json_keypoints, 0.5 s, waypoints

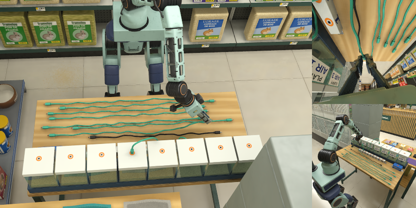R 570 300 905, 1 57 -82, -97 -19 -15, 12. Camera 1407 -89 2280, -56 10 -82, 9 99 6
{"arm": {"points": [568.3, 230.8, 1002.9, 585.5, 302.9, 907.1, 554.5, 296.7, 902.2]}}

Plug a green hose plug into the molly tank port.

{"arm": {"points": [565.1, 228.1, 1064.7, 593.5, 270.0, 955.4, 578.6, 258.3, 948.9]}}
